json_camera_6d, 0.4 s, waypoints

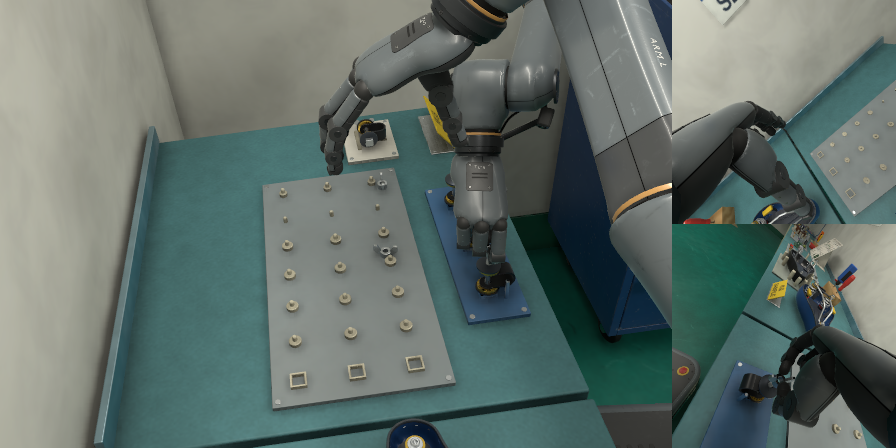R 206 38 940, 8 75 66, -13 66 -74, 4, tips 17 30 108, 25 56 109, 6 45 65, -13 42 58. L 59 -82 664, 9 74 66, 100 -6 -7, 96, tips 17 13 122, 29 -106 123, 6 -107 125, -18 -107 121. Camera 753, -8 -74 -66
{"right": {"position": [0.206, 0.038, 0.940], "rotation": [0.988, 0.026, -0.153, -0.132, 0.661, -0.739], "gripper": 0.004, "thumb": [0.017, 0.030, 0.108], "index": [0.025, 0.056, 0.109], "middle": [0.006, 0.045, 0.065], "ring": [-0.013, 0.042, 0.058]}, "left": {"position": [0.059, -0.082, 0.664], "rotation": [0.012, -0.667, 0.745, 0.996, -0.055, -0.066], "gripper": 0.096, "thumb": [0.017, 0.013, 0.122], "index": [0.029, -0.106, 0.123], "middle": [0.006, -0.107, 0.125], "ring": [-0.018, -0.107, 0.121]}}

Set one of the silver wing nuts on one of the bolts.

{"right": {"position": [0.207, 0.043, 0.943], "rotation": [0.988, 0.023, -0.155, -0.131, 0.660, -0.740], "gripper": 0.000, "thumb": [0.018, 0.034, 0.106], "index": [0.025, 0.052, 0.107], "middle": [0.006, 0.045, 0.066], "ring": [-0.013, 0.041, 0.059]}, "left": {"position": [0.059, -0.082, 0.664], "rotation": [0.012, -0.666, 0.745, 0.996, -0.055, -0.066], "gripper": 0.096, "thumb": [0.017, 0.013, 0.122], "index": [0.029, -0.106, 0.123], "middle": [0.006, -0.107, 0.125], "ring": [-0.018, -0.107, 0.121]}}
